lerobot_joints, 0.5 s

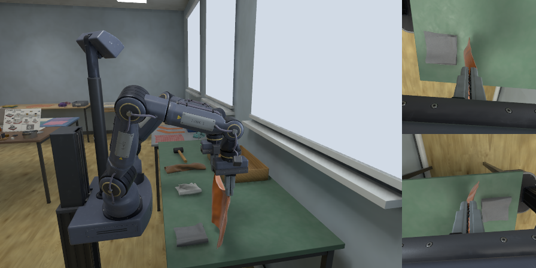R joints 20 15 10 87 -23 75 -95, 446 -372 288, 0 0 -100, -100 0 0, 2. L joints -38 55 19 59 -28 85 -33, 448 -156 287, 0 0 -100, 100 -1 0, 2. Torso joints 596. Base. Camera 198 -1098 688, 19 95 -25, 98 -20 0
{"right_j1.pos": 20.1, "right_j2.pos": 15.2, "right_j3.pos": 9.5, "right_j4.pos": 87.3, "right_j5.pos": -23.1, "right_j6.pos": 74.8, "right_j7.pos": -95.5, "right_grip.pos": 2, "left_j1.pos": -37.9, "left_j2.pos": 55.0, "left_j3.pos": 18.5, "left_j4.pos": 58.7, "left_j5.pos": -27.7, "left_j6.pos": 85.1, "left_j7.pos": -33.0, "left_grip.pos": 2, "t1.pos": 596.2, "forward.pos": 0.0, "left.pos": 0.0, "turn_left.pos": 0.0}

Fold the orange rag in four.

{"right_j1.pos": 20.1, "right_j2.pos": 15.2, "right_j3.pos": 9.5, "right_j4.pos": 87.3, "right_j5.pos": -23.1, "right_j6.pos": 74.8, "right_j7.pos": -95.5, "right_grip.pos": 0, "left_j1.pos": -37.8, "left_j2.pos": 54.8, "left_j3.pos": 18.5, "left_j4.pos": 59.2, "left_j5.pos": -27.7, "left_j6.pos": 84.8, "left_j7.pos": -32.9, "left_grip.pos": 2, "t1.pos": 596.3, "forward.pos": 0.0, "left.pos": 0.0, "turn_left.pos": 0.0}
